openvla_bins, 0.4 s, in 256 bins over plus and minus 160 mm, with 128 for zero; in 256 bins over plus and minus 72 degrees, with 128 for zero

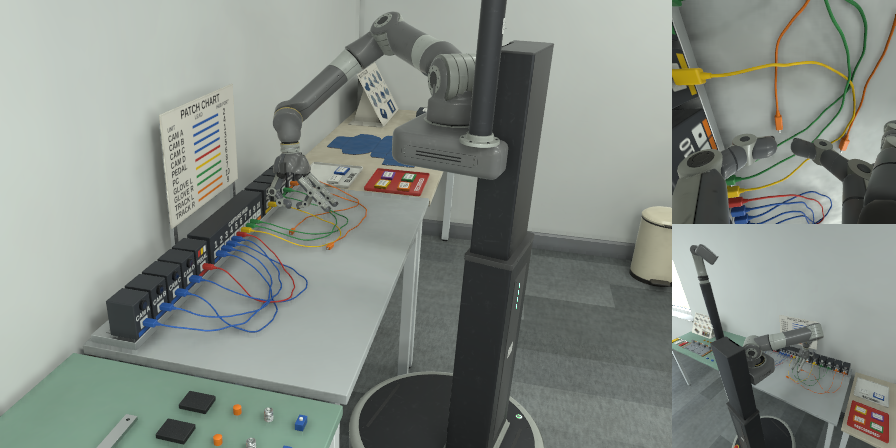R -131 -52 1972, 5 96 27, 93 6 -36, 16, tips 0 -21 158, 30 124 157, 0 18 160, -30 124 158. Base. Camera 820, 1 -92 -40

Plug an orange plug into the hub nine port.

129 139 137 128 129 128 27 128 128 128 128 128 128 128 128 128 128 128 128 128 128 128
